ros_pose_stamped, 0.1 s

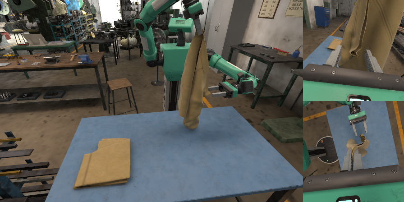R 615 -80 1458, 3 42 -91, 100 -8 0, 4. L 668 17 1153, 4 -100 -7, -100 -4 0, 58. Base. Camera 1361 -388 1564, -84 8 -54, 11 99 -1
right_pose: {position: {x: 0.6146, y: -0.0802, z: 1.4579}, orientation: {x: -0.718, y: -0.663, z: -0.156, w: 0.146}}
right_gripper: {position: 0.0036}
left_pose: {position: {x: 0.6676, y: 0.0168, z: 1.1533}, orientation: {x: 0.528, y: -0.507, z: 0.492, w: 0.471}}
left_gripper: {position: 0.0580}
base: {forward: 0.0000, left: 0.0000, turn_left: 0.000}

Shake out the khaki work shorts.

right_pose: {position: {x: 0.6142, y: -0.0802, z: 1.4588}, orientation: {x: -0.718, y: -0.663, z: -0.156, w: 0.146}}
right_gripper: {position: 0.0050}
left_pose: {position: {x: 0.6684, y: -0.0032, z: 1.1521}, orientation: {x: 0.530, y: -0.506, z: 0.493, w: 0.469}}
left_gripper: {position: 0.0594}
base: {forward: -0.0001, left: -0.0001, turn_left: 0.000}
